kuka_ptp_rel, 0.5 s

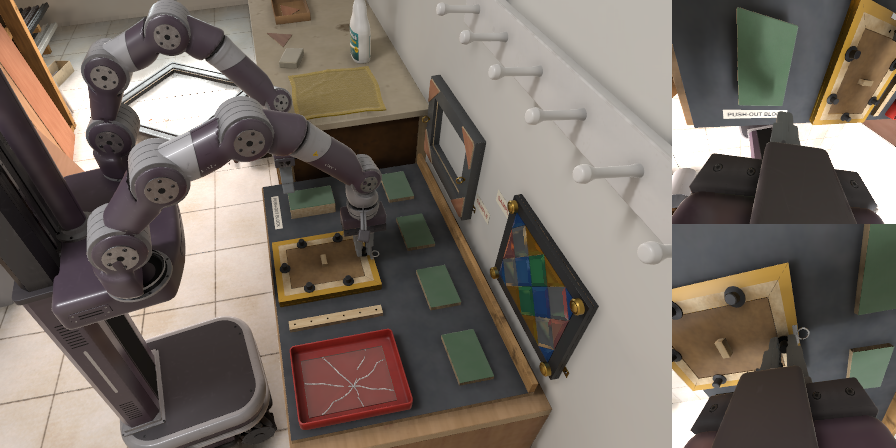R joints 0 42 19 74 0 45 -80, 538 -189 66, -1 0 -100, 99 -17 -1, 13. L joints -12 17 36 90 30 41 -21, 424 40 109, -6 -32 -95, -16 -93 33, 0. Torso joints 632. Base. Camera 261 -909 923, 20 68 -71, 94 -33 -5

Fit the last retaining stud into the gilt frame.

R: PTP_REL {A1 -0.23, A2 1.13, A3 0.45, A4 -0.42, A5 0.00, A6 -1.16, A7 0.23}
R: GRIP(0.0)
